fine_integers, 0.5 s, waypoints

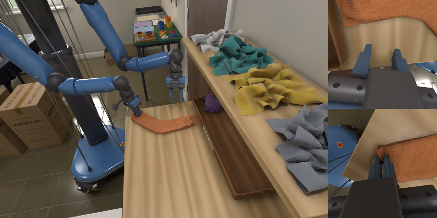R 402 215 18, 0 22 -98, 96 26 6, 7. L 514 402 85, 17 -16 -97, -68 -73 0, 42. Base. Camera 1118 -66 668, -64 41 -65, 59 80 -8
40179,21503,1785,-18165,-23822,-2681,730,51388,40212,8459,28205,-11137,3408,4174,0,0,0

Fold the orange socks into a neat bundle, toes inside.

41218,21763,4318,-18213,-23910,-2781,733,51438,40216,8467,28203,-11135,3404,4174,0,3,2
